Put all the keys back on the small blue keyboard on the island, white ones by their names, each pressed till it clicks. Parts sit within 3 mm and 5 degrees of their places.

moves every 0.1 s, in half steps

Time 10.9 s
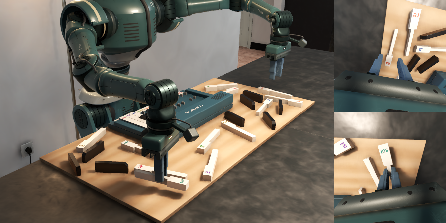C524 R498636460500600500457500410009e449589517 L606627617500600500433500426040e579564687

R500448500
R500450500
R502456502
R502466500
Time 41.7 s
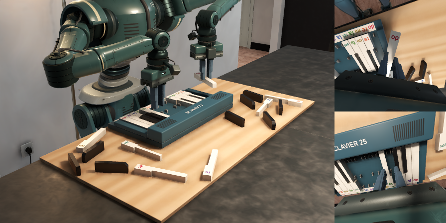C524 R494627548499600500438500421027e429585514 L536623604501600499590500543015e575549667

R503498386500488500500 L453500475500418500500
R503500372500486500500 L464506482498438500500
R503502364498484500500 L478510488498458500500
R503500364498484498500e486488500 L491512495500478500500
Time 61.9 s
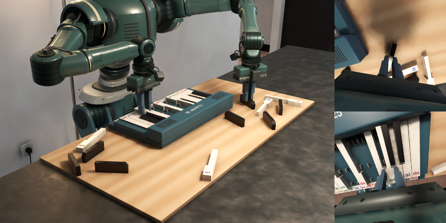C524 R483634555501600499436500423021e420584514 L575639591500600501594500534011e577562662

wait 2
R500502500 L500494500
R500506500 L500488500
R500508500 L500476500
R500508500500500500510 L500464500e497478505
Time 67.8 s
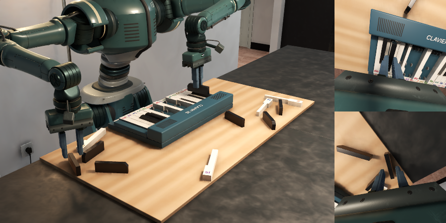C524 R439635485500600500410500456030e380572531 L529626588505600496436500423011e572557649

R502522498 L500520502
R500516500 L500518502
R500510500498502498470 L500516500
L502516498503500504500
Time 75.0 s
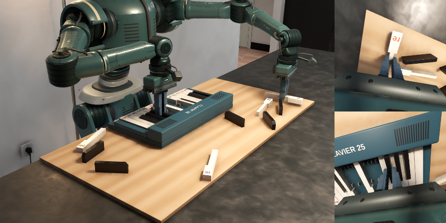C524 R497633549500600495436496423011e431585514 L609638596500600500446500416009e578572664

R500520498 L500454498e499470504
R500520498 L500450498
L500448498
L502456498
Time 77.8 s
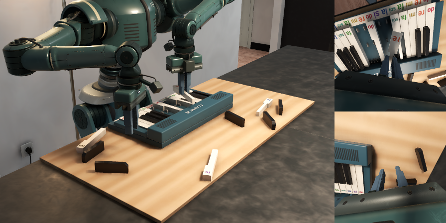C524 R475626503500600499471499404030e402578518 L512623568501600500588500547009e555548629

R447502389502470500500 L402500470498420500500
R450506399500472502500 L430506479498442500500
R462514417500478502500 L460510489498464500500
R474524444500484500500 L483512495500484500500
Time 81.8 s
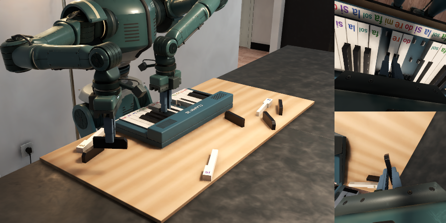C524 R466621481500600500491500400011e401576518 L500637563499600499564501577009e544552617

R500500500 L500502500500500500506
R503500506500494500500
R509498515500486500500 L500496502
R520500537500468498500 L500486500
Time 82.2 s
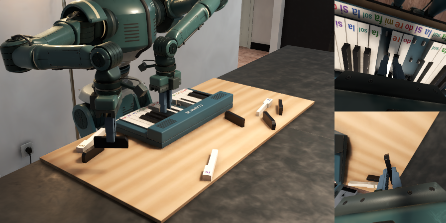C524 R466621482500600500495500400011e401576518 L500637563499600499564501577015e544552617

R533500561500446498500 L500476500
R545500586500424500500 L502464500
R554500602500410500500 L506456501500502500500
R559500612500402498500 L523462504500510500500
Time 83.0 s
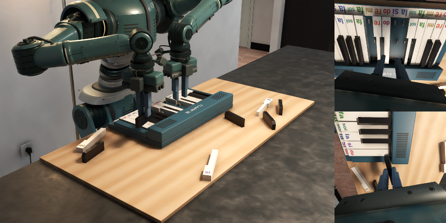C524 R487621522502600498593497464011e411577515 L515626566500600499580501559028e554549627

R559500612498400498500 L626502525500558500500
R558500612496400501500 L628502525502560500500
R558500612496402501500 L630502527502560500500
R557500606496408501500 L630500527500560500500
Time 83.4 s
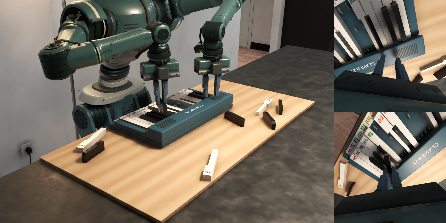C524 R499621546504600497594498535011e431579513 L542627571499600499598501521028e566553641

R551500595498416500500 L628500527500560500500e533514551
R536504571498436500500 L628500525502562500500
R522510545498460500500 L626502525502560500500
R512514522500480500500 L619512522500556500500
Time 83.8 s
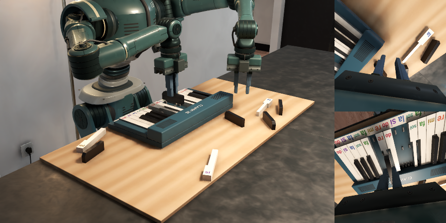C524 R506622562504600497567500574011e447580515 L569627577499600500598501478028e572557651

R505514507500492500500 L607520520500552500500
R500508500 L578532515500540500500
L551536512500526498500
L525534506500512498500
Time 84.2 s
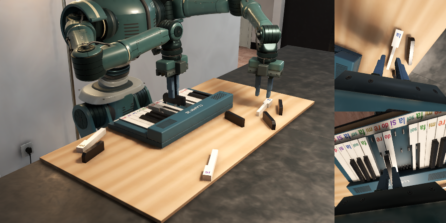C524 R507624563505600497564500577011e448581516 L587633581499600500587501451028e575563654

L508524501
L500512498500502500500
hold
L500502500
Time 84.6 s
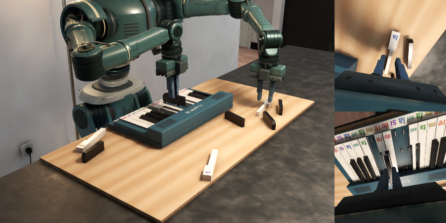C524 R507623563505600497564500577011e448581516 L588636581500600500586500449028e575565653

hold
R500502500 L500502500
R500508500 L500510498
R500516502500500498500 L498520498
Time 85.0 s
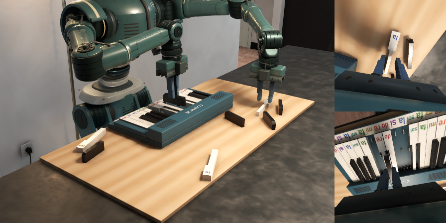C524 R507624563505600497564500577011e448581516 L588637581500600500586500449028e575566653

R500520502 L498524498
R498520500 L500522500
R498518498 L500516500
R500516500 L500510500500500500472
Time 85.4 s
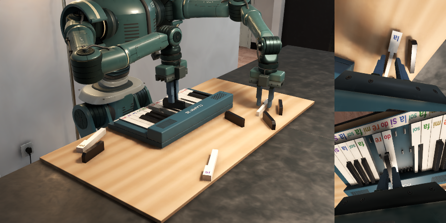C524 R507628563506600497564499577011e447584516 L588641581500600500586500449028e575568652

R500516500501500504500
R500516500503500506500
hold
R500502500502500502500
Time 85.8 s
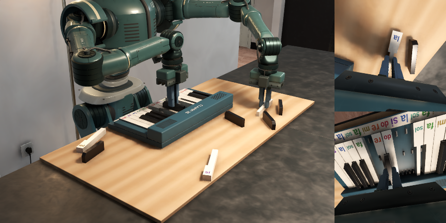C524 R507631563503600498564500577011e447585516 L588642580500600500586500449009e575568652

hold
hold
hold
hold
R502508500502500502500 L500494500
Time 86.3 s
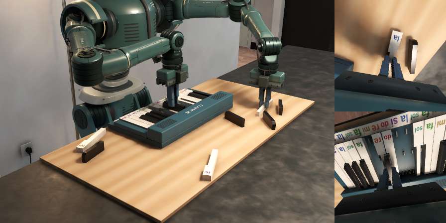C524 R507631563502600499564500577011e447585516 L588642580500600500586500449009e575568652

R502514500503500504500 L500488500
R500518500 L500476500
R500518500 L500464500
R498518500 L500454500
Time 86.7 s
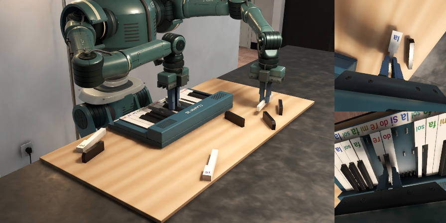C524 R507634563501600500564500577011e448586516 L588636581500600500586500449009e575566653

R498518500 L500450500
R498516500 L502450500
L502456498
R498510500 L502466498
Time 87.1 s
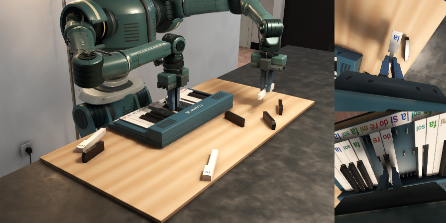C524 R507634563501600500564500577011e447586516 L588626581500600500586500449009e574561654

R500506500 L500478500
L500488500
hold
hold
hold
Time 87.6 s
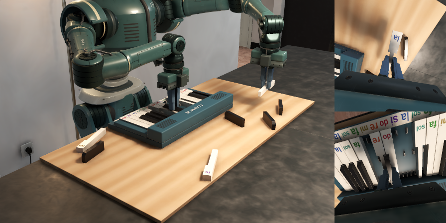C524 R507634563501600500564500577011e448586516 L588623581500600500586500449009e574560654

R500504500500500502510
R500502500500500502506
R500500500
R500496500
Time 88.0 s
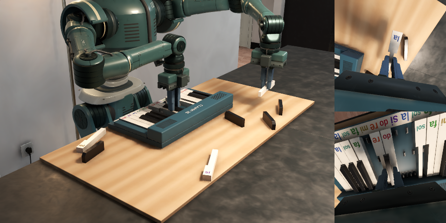C524 R507634563500600500564500577017e448587516 L588624581500600500586500449009e574560654

R500486500
R500476500
R500466500
R500466500502500500513
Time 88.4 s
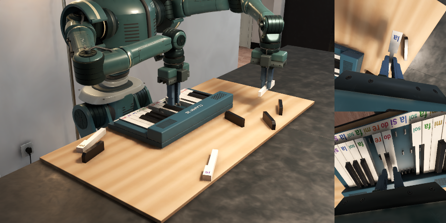C524 R507629563500600500564500577017e448584516 L588624581500600500586500449009e574560654

R500476500
Re502488500
hold
hold
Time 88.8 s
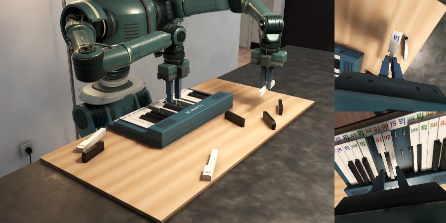C524 R507627563500600500564499577030e448582516 L588624581500600500586500449009e574560654

hold
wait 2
B503499500
B510497500
B515496500
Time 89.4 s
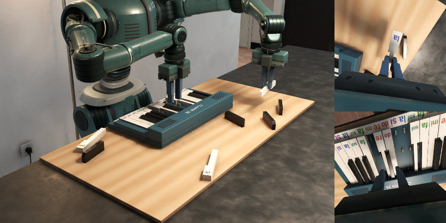C524 R508626561500600500564500577030e449582514 L589623579500600500586500449009e575560653

R502502498 B512496500
hold
hold
hold
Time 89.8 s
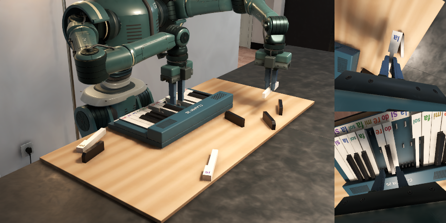C524 R510626559500600500564499577030e451582512 L590623577500600500586500449009e577560650

hold
hold
hold
R501498494500502500505 L492500501500496500500
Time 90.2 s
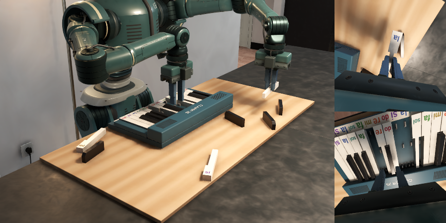C524 R510627559500600500564499577030e451582512 L590624577500600500586500449009e577560650

R506498485500506500500 L484500501500492500500
R512500461500516500500 L460500501500480500500
R518500436500528500500 L431500500500466498500
R523500409500540500500 L403498500500450498500
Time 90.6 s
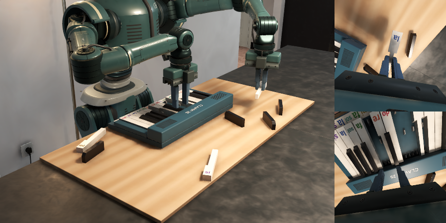C524 R513626549500600501575499566035e448582511 L580624577500600500594499466009e577558651

R530500389498548500500 L383498502500440498500
R535502381498552500500 L374500501500436500500
R534500379498552500500 L372500499500434500500
R536500374498552500500 L370500500498432500500e476468464
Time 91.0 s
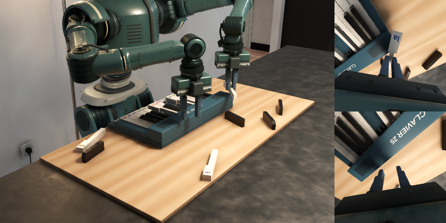C524 R520626524500600501594500534035e446581510 L553624577501600499599499512009e575553648

R536500374498554498500 L370500502498432498500
R534500377498554498500 L370500502498432500500
R534502379498552498500 L372498501498434500500
R534510387498548500500 L380498500498438500500
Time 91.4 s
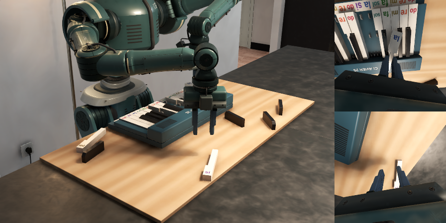C524 R528627498500600501600500496035e452580512 L526624577502600499583499556009e567547638

R528520402496542501500 L394500500500444500500
R520530428496532501500 L421506501500458500500
R514534453498520498500 L449510500498472500500
R510532478498510498500 L476514500498486500500
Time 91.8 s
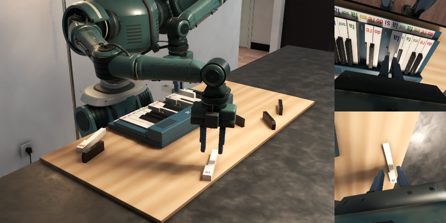C524 R532633485500600501597500476035e462581515 L511625577502600498565500576009e559543629

R505524491 L492514499
R502512500
hold
hold
L500500500
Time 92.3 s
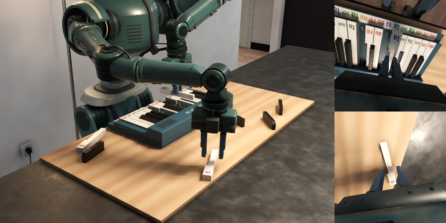C524 R532635485500600500597500475035e463582516 L510627577502600499564500577009e559544628

R500502500
R501510504 L504508497500500502500
R499518508 L506516497498500502500
R499522508 L506520497498500502500
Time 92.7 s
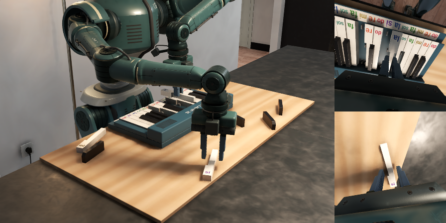C524 R532638486500600500597500475035e463583516 L511629577501600498564501577009e559545628

R499522504 L502520500
R498518500 L500518500
R500510500500500500465 L500516500
L500514500
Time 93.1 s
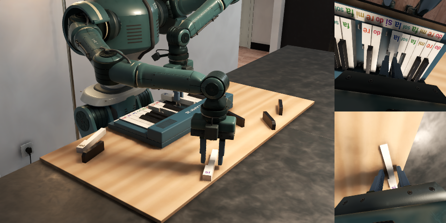C524 R532641486500600500597500475030e462584516 L511632577501600498564501577009e560547627

L500514500
L500510500
hold
hold
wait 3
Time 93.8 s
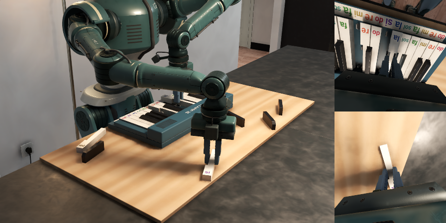C524 R532641486500600500597500475015e462584516 L511634577501600498564501577009e559548626

R500496500 L500510500
R500488500 L500520500
R500474500 L500520500e497502494
R500464500 L500514500500500500510
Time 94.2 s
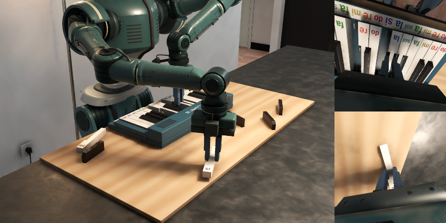C524 R532637486500600500597500475015e462583516 L511637576501600498564501577009e559549625

R500454500 L500508500500500500506
R500450498 L500504500
R502448498 L500498500
R500456500 L500494498
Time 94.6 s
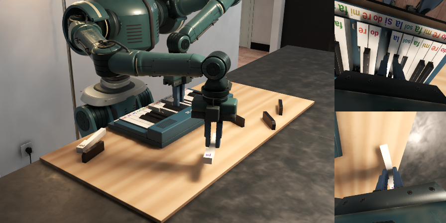C524 R532627486500600500597500475015e462579515 L511637576501600498564501577015e559549625

R500466500 L500480498
R500476500 L500470500
L500478502502500500500
L500490500502500502485
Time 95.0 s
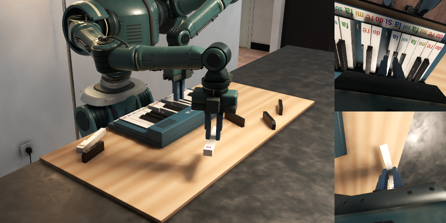C524 R532623486500600500597500475015e462576515 L511633577501600498564501577015e559547626

L500498500502500502500
L500500500504500501500
L500502500
L500506500
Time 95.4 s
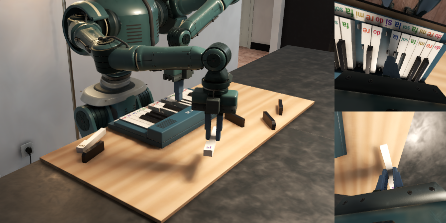C524 R532623486500600500597500475015e462576515 L511633576500600500564500577000e559547626

L500510502
L500512502
L500514500
L500516500
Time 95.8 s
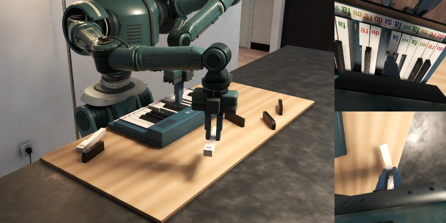C524 R532623486500600500597500475015e462576515 L511635577500600500564500577000e559549626

L500514500
L500514502
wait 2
L500508500
L500504500
L500502500
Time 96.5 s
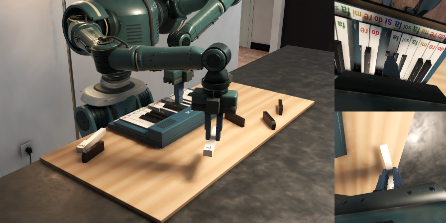C524 R532623486500600500597500475015e462576515 L511635577500600500564500577000e559549625

hold
hold
R499498508500506500500 L500490500
R495500521500514500500 L500476500
R486500549500532500500 L502464500
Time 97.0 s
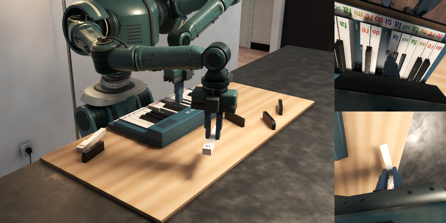C524 R531623488500600500596500471015e461576515 L511633577500600500564500577000e559548626

R479500579502552500500 L506462501500502500500
R472500608502570498500 L525470502500510500500
R468502625502580500500 L547482502500516500530
R466500632502584500500 L577492501500526500500
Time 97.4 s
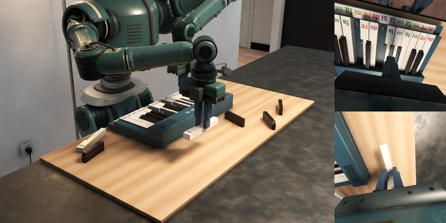C524 R525623508501600499572499431015e450580511 L516627577500600500569500572004e562546631

R466500634502586500500 L600498501500534500500
R464500634502588500500 L616502501500540500500
R466500634502588502500e500504500 L622502502500542500500
R466500632502588502500e515506504 L624500501500544500500
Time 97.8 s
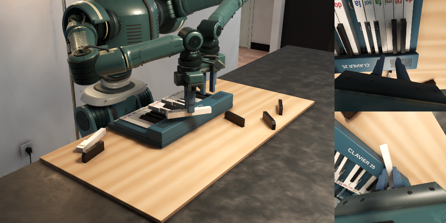C524 R518623535501600499518499402015e447582511 L540627577500600500586500551030e571550642

R466500634502588500500e530510509 L624500503500544500500
R466500634502586500500e538502510 L626502503500544500500
R467498627502582500500e549484512 L628500501500546500500
R471502606502570502500e551488516 L630500500500546500500
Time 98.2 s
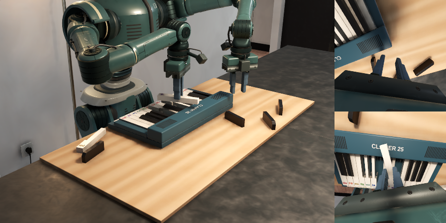C524 R510623562501600499458499409015e454582513 L566626577500600500598500522030e576555650

R479506579502552502500e543498515 L630500502500546500500
R488508547502530502500 L622504502500544500500
R495510521500514500500 L616506501500542500500
R499510506 L591514499500534498500
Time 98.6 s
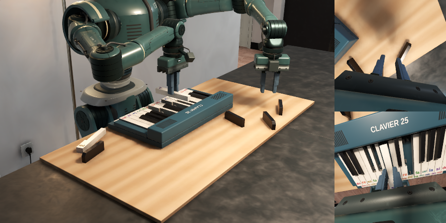C524 R507625573500600499436500423015e460582515 L593627578499600500600501491030e577561651

L563526500500524498500
L532530499500514498500
L514526500
L504516499
